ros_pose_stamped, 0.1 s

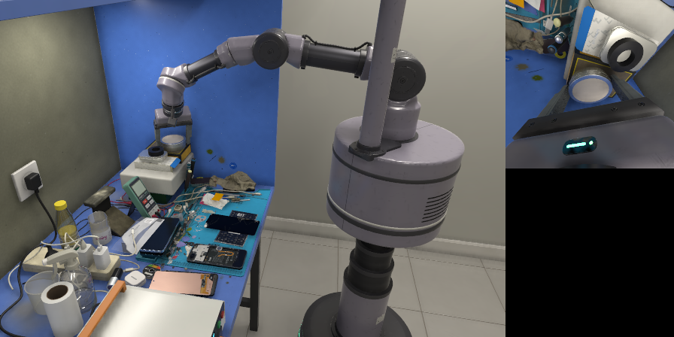R 582 432 929, 39 -9 -91, 21 98 0, 91. Camera -590 874 1474, 74 -49 -47, -55 -84 1
pose: {position: {x: 0.5822, y: 0.4324, z: 0.9290}, orientation: {x: 0.105, y: 0.973, z: -0.024, w: 0.205}}
gripper: {position: 0.0912}

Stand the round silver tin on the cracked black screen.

pose: {position: {x: 0.5780, y: 0.4325, z: 0.9380}, orientation: {x: 0.105, y: 0.973, z: -0.023, w: 0.206}}
gripper: {position: 0.0852}
